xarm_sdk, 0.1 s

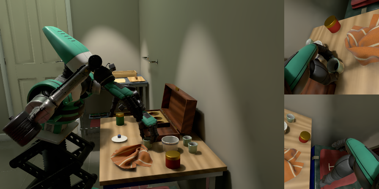R 475 -378 253, 0 0 -100, 97 -22 0, 96, tips 15 -12 123, 21 106 124, 4 106 125, -13 107 122, -28 104 102. L 531 -130 44, 0 0 -100, -82 57 0, 37, tips 15 -22 124, 24 -74 125, 6 -73 125, -10 -40 63, -21 -39 57. Base. Camera 642 -1217 547, -12 96 -24, 99 11 -3
right.set_servo_cartesian([475.4, -377.9, 252.6, 179.9, 0.2, 77.1])
right.set_gripper_position(850)
right.move_thumb(15.0, -12.1, 123.1)
right.move_index(21.1, 105.7, 124.2)
right.move_middle(4.0, 106.4, 125.3)
right.move_ring(-12.5, 106.8, 121.6)
right.move_little(-28.2, 104.4, 102.2)
left.set_servo_cartesian([531.5, -129.7, 44.4, -179.8, 0.0, -124.7])
left.set_gripper_position(326)
left.move_thumb(15.1, -22.0, 124.0)
left.move_index(23.5, -74.5, 125.2)
left.move_middle(6.2, -73.1, 124.8)
left.move_ring(-9.6, -40.3, 62.7)
left.move_little(-20.7, -39.1, 56.7)
base.move(0.0, 0.0, 0.0)

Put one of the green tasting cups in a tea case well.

right.set_servo_cartesian([475.3, -378.0, 252.7, 179.8, 0.2, 77.1])
right.move_thumb(14.9, -12.0, 123.1)
right.move_index(21.1, 105.6, 124.3)
right.move_middle(3.9, 106.3, 125.3)
right.move_ring(-12.6, 106.7, 121.6)
right.move_little(-28.2, 104.3, 102.2)
left.set_servo_cartesian([532.0, -128.1, 75.9, -179.8, 0.1, -124.7])
left.set_gripper_position(193)
left.move_thumb(16.0, -34.2, 121.6)
left.move_index(22.6, -66.1, 123.8)
left.move_middle(6.1, -66.6, 123.0)
left.move_ring(-9.6, -40.4, 59.9)
left.move_little(-19.9, -39.1, 54.3)
base.move(0.0, 0.1, 0.0)
